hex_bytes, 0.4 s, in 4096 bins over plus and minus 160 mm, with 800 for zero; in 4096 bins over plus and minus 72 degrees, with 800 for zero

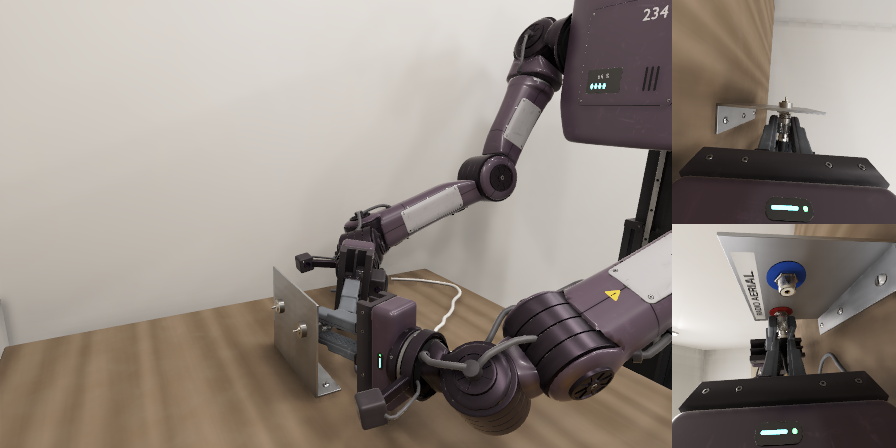R 18 257 519, -14 12 -98, -6 99 13, 9. L -11 257 493, -73 7 68, -4 -100 6, 18. Camera 1133, 1 25 97, 100 -2 0

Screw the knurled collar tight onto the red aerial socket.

7FD7FE801800800800FFF80780E802912802864E97
